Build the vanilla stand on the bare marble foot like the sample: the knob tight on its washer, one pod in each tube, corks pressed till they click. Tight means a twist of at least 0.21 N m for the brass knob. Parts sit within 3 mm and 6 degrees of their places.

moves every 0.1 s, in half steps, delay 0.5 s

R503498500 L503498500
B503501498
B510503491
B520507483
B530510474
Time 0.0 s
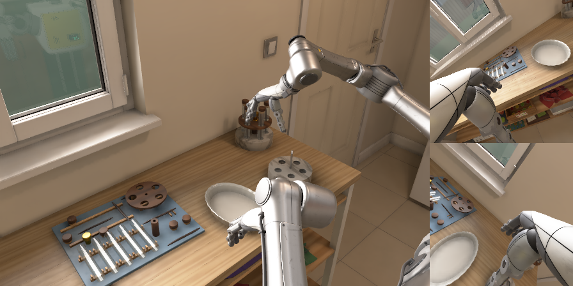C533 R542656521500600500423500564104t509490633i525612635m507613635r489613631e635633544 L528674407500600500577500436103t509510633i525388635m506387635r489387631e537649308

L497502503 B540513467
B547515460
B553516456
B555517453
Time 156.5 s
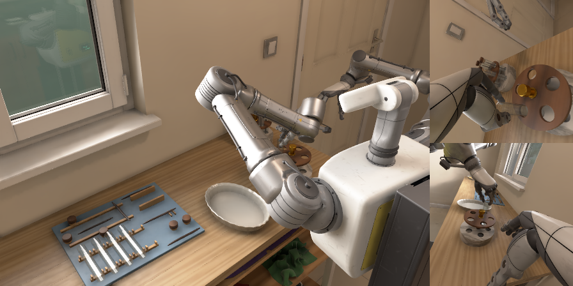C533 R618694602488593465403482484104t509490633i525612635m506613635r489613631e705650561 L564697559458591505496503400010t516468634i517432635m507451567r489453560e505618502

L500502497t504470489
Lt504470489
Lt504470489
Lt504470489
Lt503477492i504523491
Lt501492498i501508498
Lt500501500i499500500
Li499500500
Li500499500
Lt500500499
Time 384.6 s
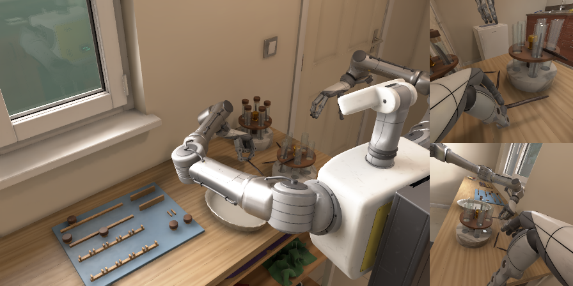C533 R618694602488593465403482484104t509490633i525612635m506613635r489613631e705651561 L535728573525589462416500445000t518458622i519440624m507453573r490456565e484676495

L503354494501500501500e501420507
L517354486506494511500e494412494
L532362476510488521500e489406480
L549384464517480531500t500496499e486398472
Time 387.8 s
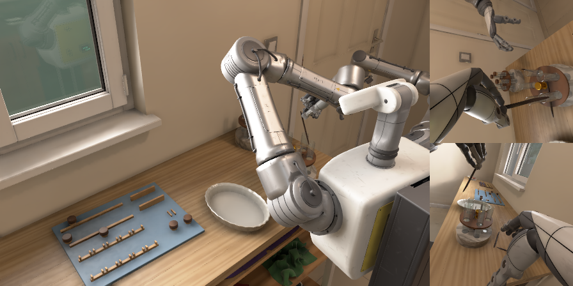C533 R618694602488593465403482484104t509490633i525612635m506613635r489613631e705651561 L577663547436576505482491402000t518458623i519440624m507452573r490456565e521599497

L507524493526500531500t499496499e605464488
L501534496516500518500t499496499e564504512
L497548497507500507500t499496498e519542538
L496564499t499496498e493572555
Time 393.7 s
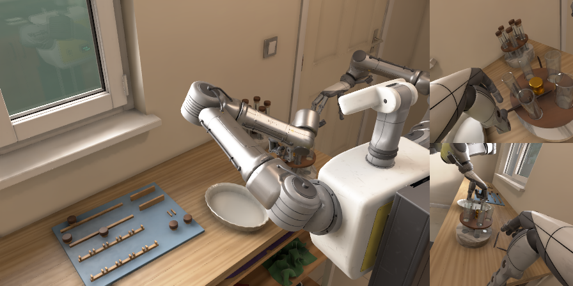C533 R618695602488593465403482484104t509490633i525612635m506613635r489613631e705651561 L564704544508600506563500422006t517466622i518433624m507453580r490457571e494627499

L554412545e557456514
L570434557e574472531
L577456565e581486540
L573470560e579496539
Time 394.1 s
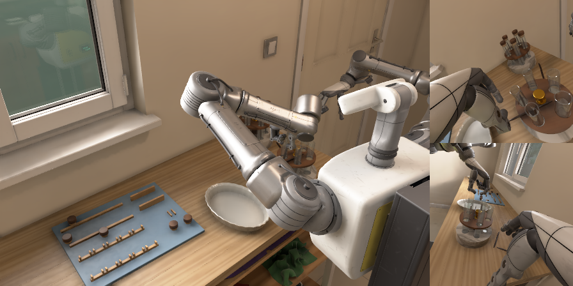C533 R618694601488593465403482484104t509490633i525612635m506613635r489613631e705651561 L566684546508599506563500422006t517466622i518433624m507453580r490457571e495615494

L554482545
L534488525
L513494510
hold
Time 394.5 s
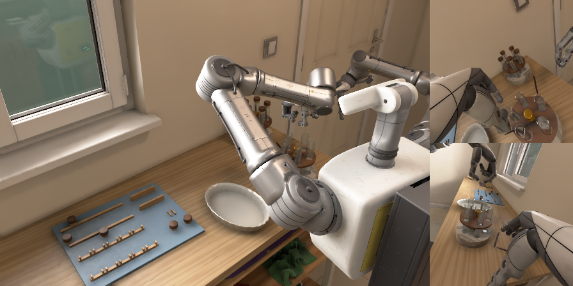C533 R619695602488593465403482484104t509490633i525612635m506613635r489613631e705651561 L578672556507600505563500422006t517466622i518433624m507453580r490457571e509607498

L500500497
hold
hold
hold
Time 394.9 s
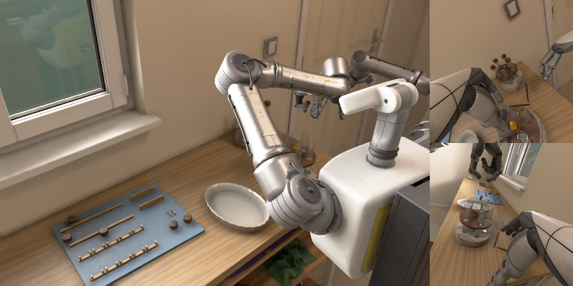C533 R619694602488593465403482484104t509490633i525612635m506613635r489613631e705651561 L587669563507600506563500422006t517466622i518433624m507453580r490457571e518607502

L486508486
L469522472
L443544449
L423560433
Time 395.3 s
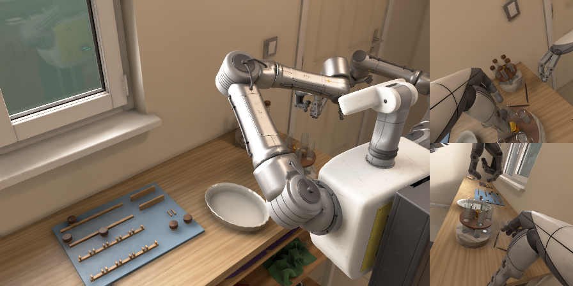C533 R619695602488593465403482484104t509490633i525612635m506613635r489613631e705651561 L587670564508600506563500422006t517466622i518433624m507453580r490457571e518607502

L417570427e416532471
L425576434e426538475
L444576448e445544488
L464576465499500499500e463550500
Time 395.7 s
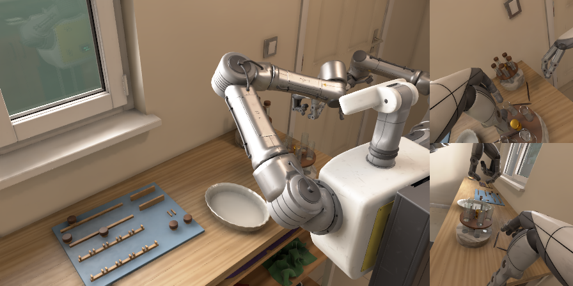C533 R619695602488593465403481484104t509490633i525612635m506613635r489613631e705651561 L581674559508600506563500422006t517466622i518433624m507453580r490457571e511609500

L484570482
L494562492
L499546496
L500530497
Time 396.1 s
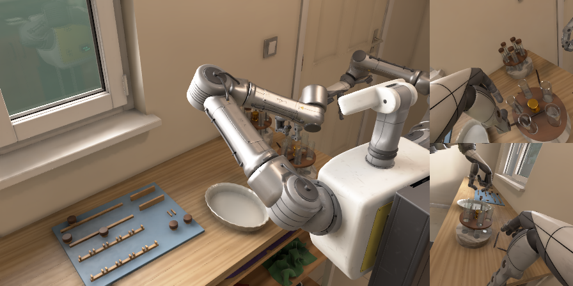C533 R618694601488593465403482484104t509490633i525612635m506613635r489613631e705651561 L566690546508599507563500422006t517466622i518433624m507453580r490457571e496617495

hold
L500502497
hold
hold
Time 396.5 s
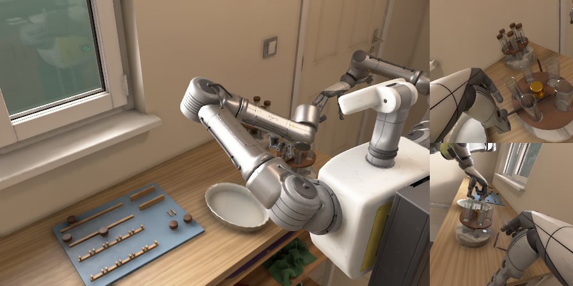C533 R619695602488593465403482484104t509490633i525612635m506613635r489613631e705651561 L564703544509599506563500422006t517466622i518433624m507453580r490457571e494626498

L497502497
L497508497
L497516497
L500522497500502500500
L500526497
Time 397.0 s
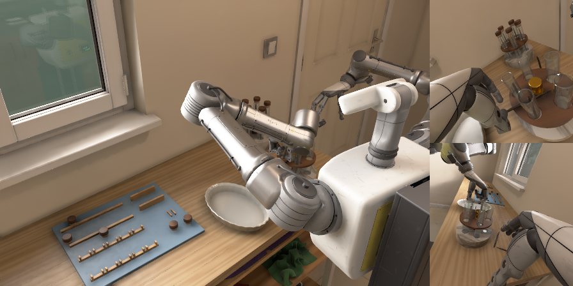C533 R619694602488593465403482484104t509490633i525612635m506613635r489613631e705651561 L564704544509599506563500422006t517466622i518433624m507453580r490457571e494627499

L497526497501502499500
L497520497503502500500
L497514497
hold
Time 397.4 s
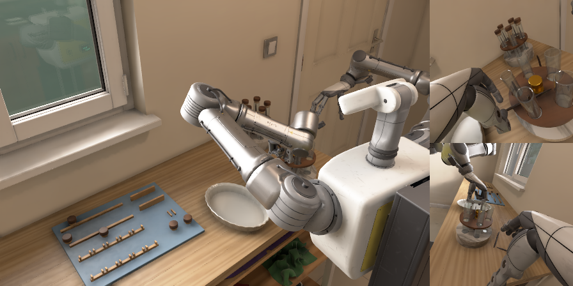C533 R618694602488593465403482484104t509490633i525612635m506613635r489613631e705651561 L564708544509599506562500422006t517466622i518433624m507453580r490457571e494630499

hold
hold
hold
L500498497t500498500i500503499
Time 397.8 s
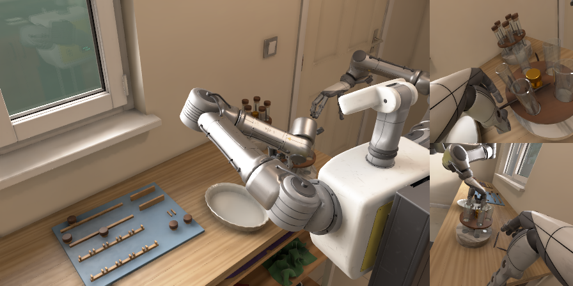C533 R618694602488593465403482484104t509490633i525612635m506613635r489613631e705651561 L564712544509599507561500421006t517466622i518433624m507453580r490457571e493634500

Lt501495500i501506500
hold
Lt501495500i501505500
Lt501495500i500506499
Lt501495500i500506499
Lt500499500i500501500
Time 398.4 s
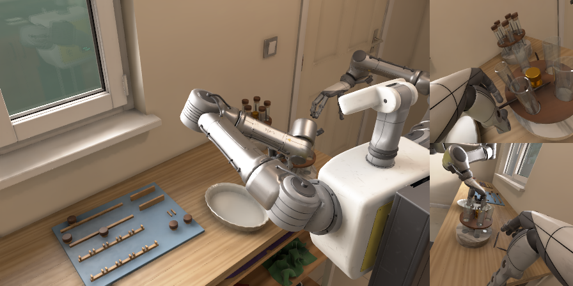C533 R618694602488593465403482484104t509490633i525612635m506613635r489613631e705651561 L564712544509599507561500421003t517464622i519435624m507453580r490457571e493634500

Lt500497498i501503498m500500499r500500499
Lt500495498i501505497m500500496r500500497
hold
Lm500500497r500500497
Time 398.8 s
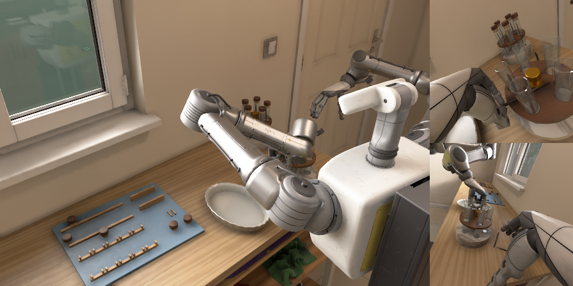C533 R618694602488593465403482484104t509490633i525612635m506613635r489613631e705651561 L564712544508599507561500421000t518459623i519441624m507453580r490457571e493634500

Lt500495498i501505498m500500497r500500497e503490500
Lt500495498m500500497r500500497e518456498
Le532424496
Lm500500497r500500497e545412494
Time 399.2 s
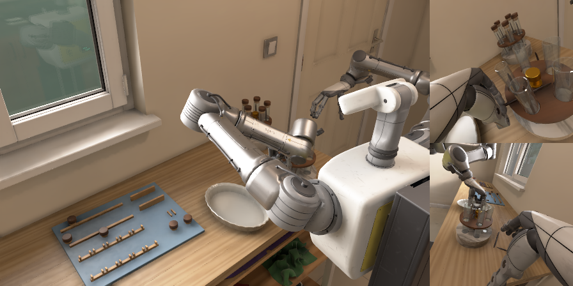C533 R618695602488593465403482484104t509490633i525612635m506613635r489613631e705651561 L564712544508599507561500421000t518458622i519441624m507453577r490457569e493634500

Le552412493
Lt500495498m500500497r500499498e558414490
Le564418490
Le565428488
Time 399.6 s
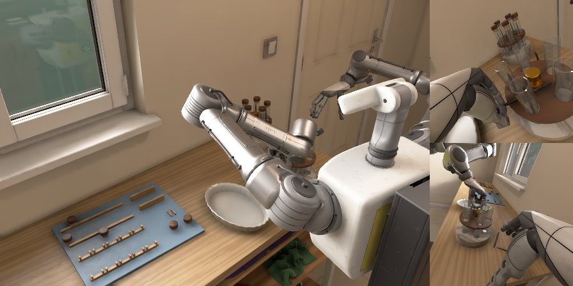C533 R618695602488593465403482484104t509490633i525612635m506613635r489613631e705651561 L564713544509599507561500421000t518458622i520442624m507453574r490457566e497626500

L499494496t500495499m500499499r499499499e542454491
L499492496e516478493
L494488494e499490493
L487486490e490490487
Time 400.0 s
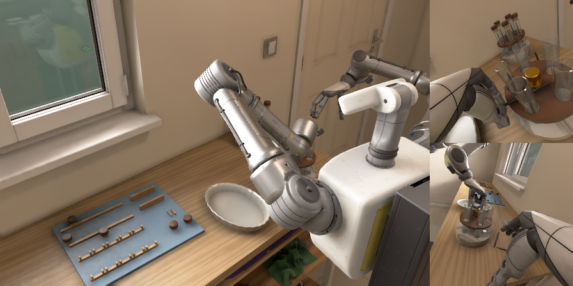C533 R619695602488593465403482484104t509490633i525612635m506613635r489613631e705651561 L564713544509599507561500421000t518458622i520442624m507453570r490456563e508608498

L477486483e479490482
L467488476e466492478
L462490471e460494475
L460490472e463492472
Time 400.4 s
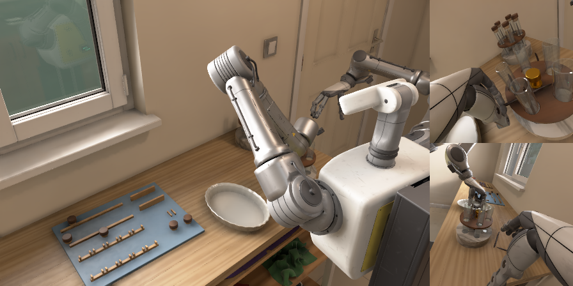C533 R619694602488593465403482484104t509490633i525612635m506613635r489613631e705651561 L563711544509599507561500421000t518458623i520441624m507452569r489455562e514601496

L463490472e491470469
L466490475500502500500e580410461
L464490473e659374455
L463486475499498501500e643402458
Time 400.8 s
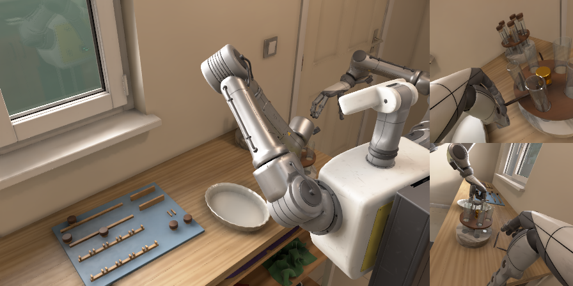C533 R618694602488593465403482484104t509490633i525612635m506613635r489613631e705651561 L557709539509599507561500421000t518458623i520441624m507452569r489455562e508599491

L473488482e572456475
Le521488493
hold
hold
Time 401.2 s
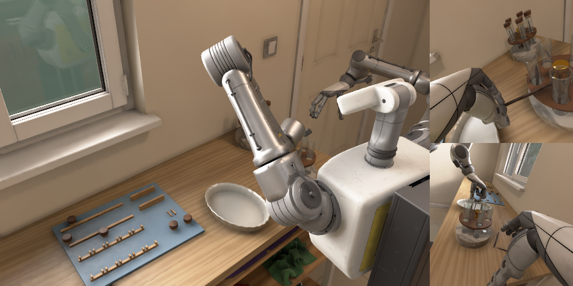C533 R618695602488593465403482484104t509490633i525612635m506613635r489613631e705651561 L550708535509599508560500420000t518458623i520441624m507452569r489455562e521584484

hold
hold
hold
hold
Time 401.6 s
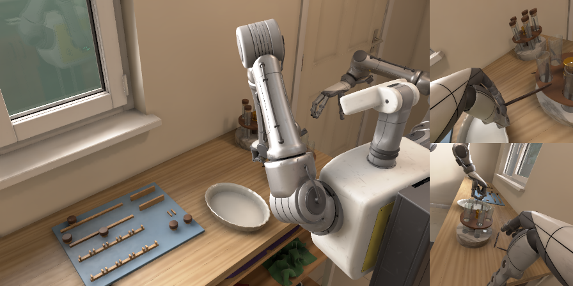C533 R618695602488593465403482484104t509490633i525612635m506613635r489613631e705651562 L546706533509599507561500421000t518458623i520441624m507452569r489455562e529578480

L497492497
L497484497
L497468497e517476474
L497456500
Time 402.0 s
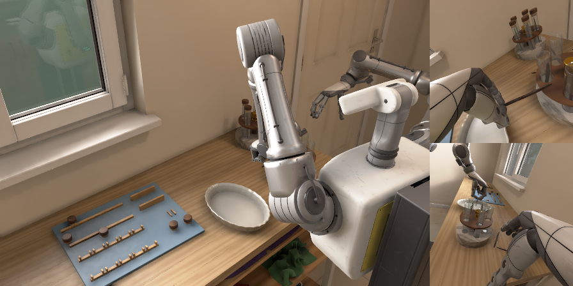C533 R619694602488593465403482484104t509490633i525612635m506613635r489613631e705651561 L547706533509599507561500421000t518458623i520441624m507452569r489455562e530578480

L496446501e514468455
L497446503500502500500e500474452
L496444513500504500500e490480456
L497444525500508500500e481486465
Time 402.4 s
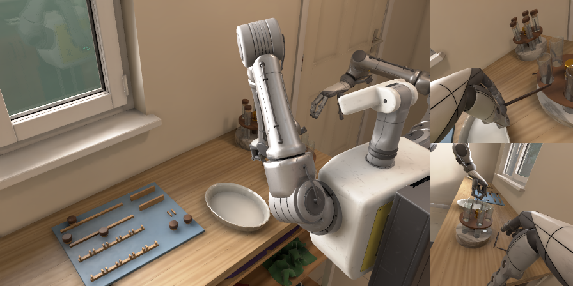C533 R618695602488593465403482484104t509490633i525612635m506613635r489613631e705651561 L546703533509599507561500421000t518458623i520441624m507452569r489455562e531576477

L499446544500512500500e474496480
L503450557500516500500e472504495
L503454562500516500500e470510504
L503458557501516501500e469514509
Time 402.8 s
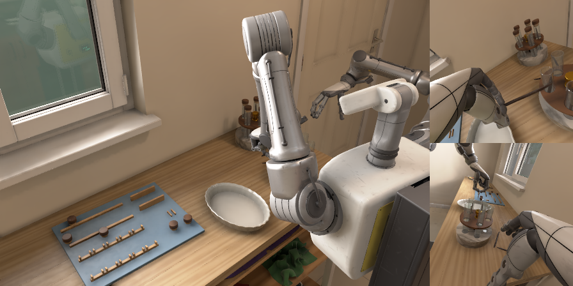C533 R619694602488593465403482484104t509490633i525612635m506613635r489613631e705651561 L546692535509599506560500420000t518458623i520441624m507452569r489455562e531570467

L502468541503512500500e473514510
L500478525503508500500e482510510
L500488511e489508509
hold
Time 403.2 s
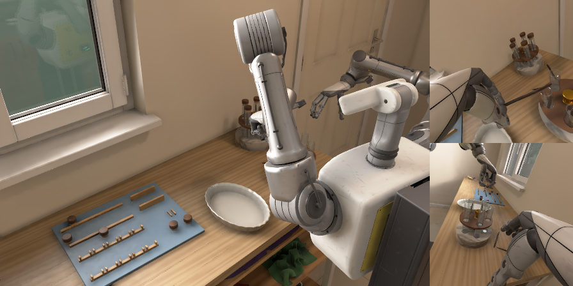C533 R618695602488593465403482484104t509490633i525612635m506613635r489613631e705651561 L546682546509599505552499415000t518458623i520441624m507452569r489455562e526569464

hold
hold
Le477512509
L499500496e438532515
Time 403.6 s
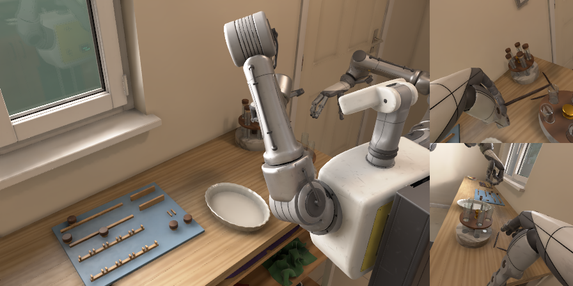C533 R618695602488593465403482484104t509490633i525612635m506613635r489613631e705651561 L547677553510599505547500412000t518458623i520441624m507452569r489455562e522571465

Le408552519
L497500497499500499500e400566522
Le405574525
Le411580528
Le418584529
